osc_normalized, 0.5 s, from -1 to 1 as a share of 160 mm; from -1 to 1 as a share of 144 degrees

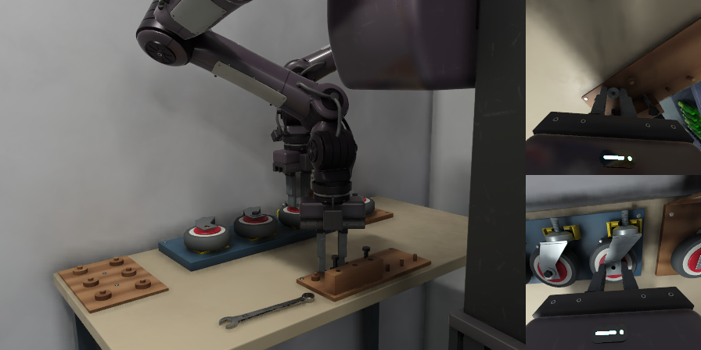R 510 -40 916, 0 0 -100, 17 -99 0, 27. L 249 43 866, 0 0 -100, -50 -86 0, 22. Base. Camera -447 506 1202, 88 -42 -20, -44 -90 -3

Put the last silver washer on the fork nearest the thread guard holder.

[0.000, 0.000, 0.000, 0.000, 0.000, 0.000, 0.51, 0.050, 0.039, 0.262, 0.000, 0.001, 0.025, 0.67, 0.000, 0.000, 0.000]
